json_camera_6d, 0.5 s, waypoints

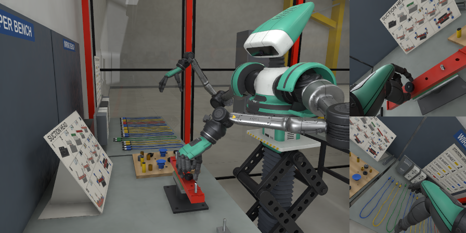R -19 -154 1518, -1 98 21, -98 3 -22, 96, tips 15 -12 123, 21 106 124, 4 106 125, -13 107 122, -28 104 102. L 46 194 860, -2 98 20, 97 -3 22, 12, tips 2 -28 124, 28 -65 126, 6 -45 69, -10 -41 62, -22 -40 56. Base. Camera 463, 1 -98 -20
{"right": {"position": [-0.019, -0.154, 1.518], "rotation": [0.221, 0.204, -0.954, -0.975, 0.035, -0.218], "gripper": 0.096, "thumb": [0.015, -0.012, 0.123], "index": [0.021, 0.106, 0.124], "middle": [0.004, 0.106, 0.125], "ring": [-0.013, 0.107, 0.122], "little": [-0.028, 0.104, 0.102]}, "left": {"position": [0.046, 0.194, 0.860], "rotation": [-0.224, -0.204, 0.953, 0.974, -0.027, 0.223], "gripper": 0.012, "thumb": [0.002, -0.028, 0.124], "index": [0.028, -0.065, 0.126], "middle": [0.006, -0.045, 0.069], "ring": [-0.010, -0.041, 0.062], "little": [-0.022, -0.040, 0.056]}, "base": [0.000, 0.000, 0.000]}

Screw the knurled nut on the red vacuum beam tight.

{"right": {"position": [-0.019, -0.154, 1.519], "rotation": [0.221, 0.204, -0.954, -0.975, 0.035, -0.218], "gripper": 0.096, "thumb": [0.015, -0.012, 0.123], "index": [0.021, 0.106, 0.124], "middle": [0.004, 0.106, 0.125], "ring": [-0.013, 0.107, 0.122], "little": [-0.028, 0.104, 0.102]}, "left": {"position": [0.046, 0.194, 0.860], "rotation": [-0.224, -0.204, 0.953, 0.974, -0.026, 0.223], "gripper": 0.000, "thumb": [0.016, -0.038, 0.121], "index": [0.016, -0.054, 0.123], "middle": [0.006, -0.045, 0.069], "ring": [-0.010, -0.041, 0.062], "little": [-0.022, -0.040, 0.056]}, "base": [0.000, 0.000, 0.000]}
